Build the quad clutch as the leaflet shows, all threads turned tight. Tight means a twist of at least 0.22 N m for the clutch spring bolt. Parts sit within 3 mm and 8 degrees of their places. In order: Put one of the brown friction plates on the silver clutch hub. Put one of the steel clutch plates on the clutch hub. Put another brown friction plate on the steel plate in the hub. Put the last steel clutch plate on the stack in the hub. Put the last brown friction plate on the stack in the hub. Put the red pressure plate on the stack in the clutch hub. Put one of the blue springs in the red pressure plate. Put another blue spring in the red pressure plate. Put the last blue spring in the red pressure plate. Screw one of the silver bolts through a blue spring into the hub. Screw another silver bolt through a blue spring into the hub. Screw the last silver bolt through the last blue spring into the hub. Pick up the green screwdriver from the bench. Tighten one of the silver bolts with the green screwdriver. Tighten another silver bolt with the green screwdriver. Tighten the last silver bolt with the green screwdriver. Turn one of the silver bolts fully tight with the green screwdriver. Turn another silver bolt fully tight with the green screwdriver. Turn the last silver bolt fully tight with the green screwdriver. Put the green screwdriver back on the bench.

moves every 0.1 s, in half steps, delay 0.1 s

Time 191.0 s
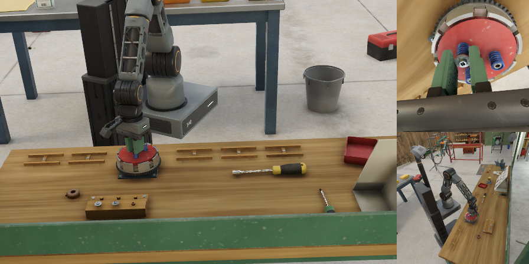C529 R441713601500600500429500571019e453602659

R500500500501612499500
R500500500500612497500
R500500500499612499500
R500500500500612500500
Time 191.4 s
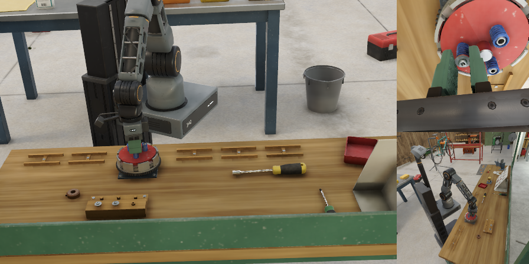C529 R441713601500600500494500600019e453602659

R500500500500610500500
R500500500500610500500
R500500500499610499500
R500500500499610499500
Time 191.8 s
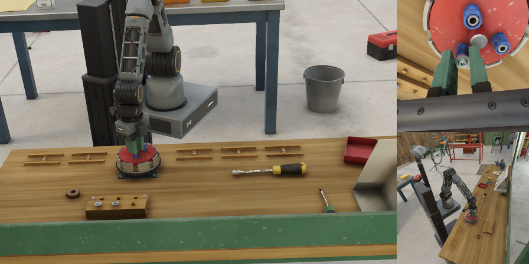C529 R441713601500600500576500565019e453602659

R500500500500612500500
R500500500501610499500
R500500500499610499500
R499500499499610499500
